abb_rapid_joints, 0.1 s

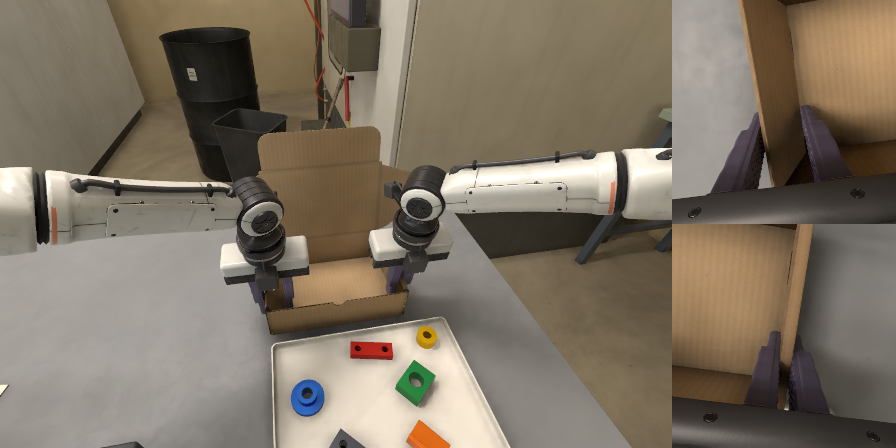R joints 94 37 -113 90 86 -64 55, 534 -202 25, 15 0 -99, 0 -100 0, 9. L joints 96 9 -117 76 95 -63 66, 536 32 30, 14 0 -99, -1 -100 0, 37. Torso joints 355. Base. Head -10 40. Camera 152 -15 534, 76 -13 -64, -17 -98 0
T_ROB_R: MoveAbsJ [93.5,36.6,-113.3,89.9,85.7,-63.9,55.4], vmax, fine, tool0;
T_ROB_R: g_MoveTo 8.9;
T_ROB_L: MoveAbsJ [95.7,8.6,-117.0,76.0,94.6,-63.0,66.3], vmax, fine, tool0;
T_ROB_L: g_MoveTo 36.7;
Set_torso [355.1];
Set_base [0.0,0.0,0.0];
Set_head [-10.0,39.9];

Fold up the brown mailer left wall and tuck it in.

T_ROB_R: MoveAbsJ [92.7,36.4,-113.5,89.4,85.8,-63.3,55.1], vmax, fine, tool0;
T_ROB_R: g_MoveTo 4.3;
T_ROB_L: MoveAbsJ [95.6,8.5,-117.0,75.7,94.7,-63.0,66.1], vmax, fine, tool0;
T_ROB_L: g_MoveTo 36.3;
Set_head [-9.9,39.8];
